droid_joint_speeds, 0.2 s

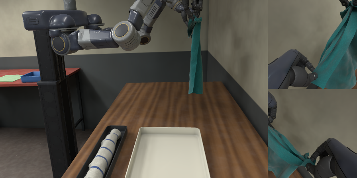R joints 13 97 -36 60 51 -92 10, 648 -87 1332, 19 8 -98, 91 37 21, 0, tips 18 39 123, 16 55 124, 7 45 62, -10 43 56, -22 42 51. L joints 23 88 -38 70 54 -88 9, 647 138 1272, 19 -8 -98, -91 36 -21, 0, tips 16 -44 124, 16 -60 125, 7 -45 63, -10 -43 56, -22 -42 51. Torso joints 635. Base. Camera 566 -1257 1351, -17 94 -28, 99 16 -6

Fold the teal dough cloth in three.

[0.00, 0.00, 0.00, 0.00, 0.00, 0.00, 0.00, 1.00, 0.000, 0.000, 0.000, 0.000, 0.000, 0.000, 0.000, 0.000, 0.000, 0.000, 0.000, 0.000, 0.000, 0.000, 0.000, 0.00, 0.00, 0.00, 0.00, 0.00, 0.00, 0.00, 1.00, 0.000, 0.000, 0.000, 0.000, 0.000, 0.000, 0.000, 0.000, 0.000, 0.000, 0.000, 0.000, 0.000, 0.000, 0.000, 0.000, 0.000, 0.000, 0.00]
